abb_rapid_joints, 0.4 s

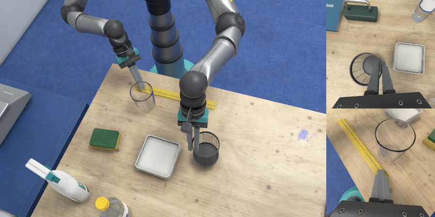R joints 40 24 -65 117 -145 77 26, 375 68 17, 35 42 -84, 75 -66 -1, 0. L joints 60 40 -39 68 -133 86 23, 578 342 100, 37 8 -92, 21 -98 0, 6. Torso joints 304. Camera 866 473 938, -40 -28 -87, -35 93 -13
T_ROB_R: MoveAbsJ [40.4,24.3,-64.7,116.6,-144.8,77.3,25.9], vmax, fine, tool0;
T_ROB_R: g_MoveTo 0.0;
T_ROB_L: MoveAbsJ [59.8,40.2,-38.6,67.7,-133.0,86.5,22.8], vmax, fine, tool0;
T_ROB_L: g_MoveTo 6.1;
Set_torso [304.3];

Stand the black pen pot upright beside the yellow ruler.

T_ROB_R: MoveAbsJ [40.3,24.2,-64.9,116.1,-144.7,77.4,25.8], vmax, fine, tool0;
T_ROB_R: g_MoveTo 0.3;
T_ROB_L: MoveAbsJ [60.4,39.5,-36.5,67.7,-134.2,88.7,21.8], vmax, fine, tool0;
T_ROB_L: g_MoveTo 0.0;
